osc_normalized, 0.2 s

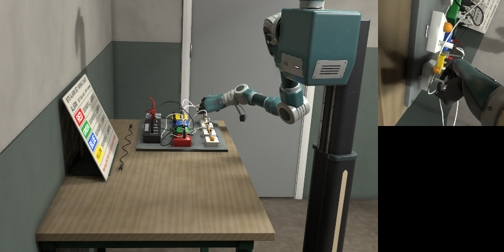R 168 -680 46, 26 -83 -49, 95 31 -1, 0, tips 18 35 106, 19 57 108, 6 45 65, -10 43 58, -22 41 52. Base. Camera 774 1261 591, -26 -92 -29, -97 26 3

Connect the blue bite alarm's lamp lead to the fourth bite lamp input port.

[-0.004, -0.001, -0.013, 0.000, 0.000, 0.000, 1.00, 0.006, 0.063, -0.039, 0.013, -0.058, -0.038, 0.000, 0.000, 0.000, 0.000, 0.000, 0.000, 0.004, 0.000, 0.006, 0.000, 0.000, 0.000]
